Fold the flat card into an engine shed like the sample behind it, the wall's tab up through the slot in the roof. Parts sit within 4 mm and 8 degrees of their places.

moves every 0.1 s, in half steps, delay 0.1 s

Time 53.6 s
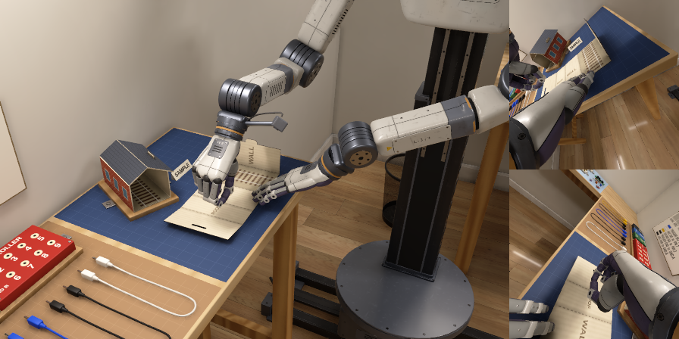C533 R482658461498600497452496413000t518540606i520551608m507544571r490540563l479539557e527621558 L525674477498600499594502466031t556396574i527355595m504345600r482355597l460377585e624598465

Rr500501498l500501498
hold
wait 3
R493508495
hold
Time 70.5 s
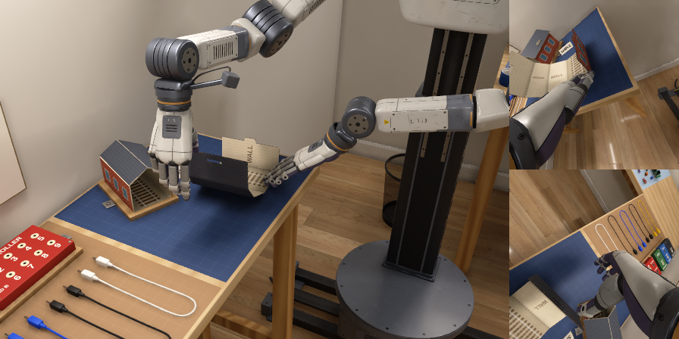C533 R467634455505591541489542410096t516489624i520604624m504599626r486593624l473584609e505588527 L532671494506600498597494476029t556396574i527357596m504346602r482355598l460377585e629603466

Rr502514498l499520493 Lm500502502
Ri500501500m500503500l501507496 Lm500503503
R500518497503500500500t500499500r500505499
R503542498504500499500t500499500 Lm500503504
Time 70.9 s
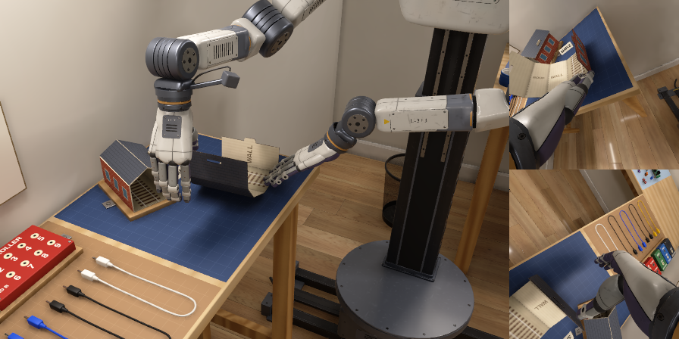C533 R467635454505591542489542410096t515488623i521606624m504607625r488607622l472602603e505588526 L532671494506600498597494476029t556396574i527357596m504347603r482355598l460377585e629603466

R507552499509500498500 Lm500502502
R508546504509500498500 Lm500502501
R511526517510496500500 Lm500502501
R520512538508494501500 Lm500503502
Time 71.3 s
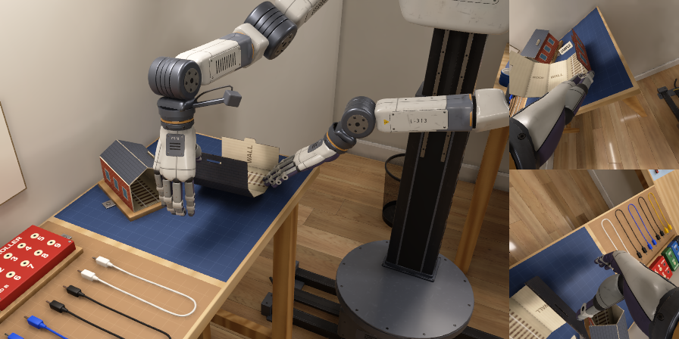C533 R469643456506588547490548413096t515487623i521606624m504607625r488607622l472602604e507589524 L532671493506600498597493476030t556396574i527357596m504346600r482355598l460377585e629603466

R524496553510490500500 Lm500504504
R526490561514490499500 Lm500505504
R527488563519490498500 Lm500507506
R530490563524490498500 Lm500506506
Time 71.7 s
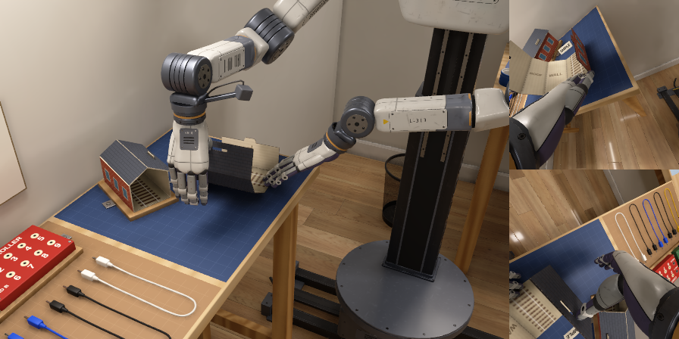C533 R475641468502583555496555417096t515488623i521606624m504607625r488607622l472602604e506595534 L532671494507600498597493476029t556396574i527357596m504347600r482355598l460377585e629603466

R532498569527488499500 Lm500504505
R534506575530486499500 Lm500504505
R534514578528486500500 Lm500505506
R530516573527488502500 Lm500506507
